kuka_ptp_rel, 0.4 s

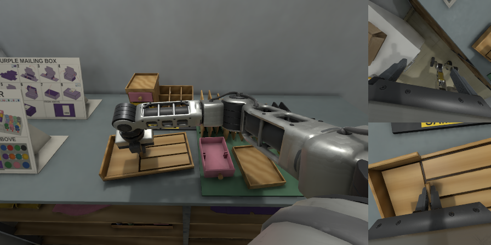R joints 67 22 -81 88 53 -87 86, 504 -79 898, 25 -9 -96, -34 -94 -1, 8. L joints 104 67 -79 102 101 -112 38, 401 339 1158, 0 0 -100, 0 -100 0, 110. Torso joints 466. Base. Head -30 41. Camera 114 -42 1347, 65 -37 -66, -49 -87 0

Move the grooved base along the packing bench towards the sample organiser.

R: PTP_REL {A1 -0.43, A2 -0.18, A3 -0.19, A4 -0.57, A5 -0.40, A6 0.56, A7 -0.14}
R: GRIP(0.0)
